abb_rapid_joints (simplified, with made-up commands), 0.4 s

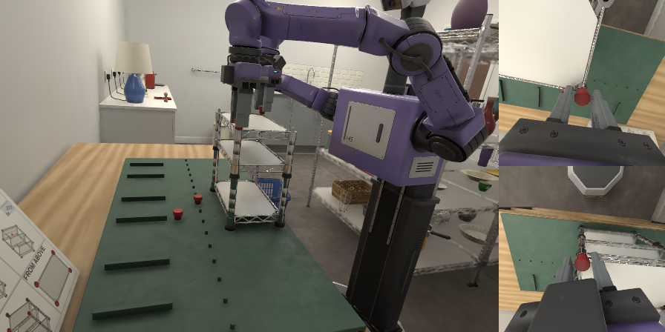R joints 110 40 102 103 -13 -142 -67, 434 -130 290, 0 0 -100, -19 98 0, 34. L joints 134 3 39 53 7 -109 59, 594 94 289, 0 0 -100, 7 100 0, 34. Torso joints 672. Base. Camera 838 724 407, -39 -87 -32, -92 37 10
T_ROB_R: MoveAbsJ [109.9,39.9,101.9,102.9,-13.1,-141.6,-67.3], v10, fine, tool0;
T_ROB_R: g_MoveTo 34.1;
T_ROB_L: MoveAbsJ [134.5,2.7,39.0,53.2,6.7,-108.9,59.3], v10, fine, tool0;
T_ROB_L: g_MoveTo 34.0;
Set_torso [671.9];
Set_base [0.0,0.0,0.0];

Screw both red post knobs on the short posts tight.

T_ROB_R: MoveAbsJ [108.9,39.6,102.9,102.7,-12.7,-143.0,-97.0], v10, fine, tool0;
T_ROB_L: MoveAbsJ [136.5,-0.3,32.2,53.1,12.9,-107.1,85.6], v80, fine, tool0;
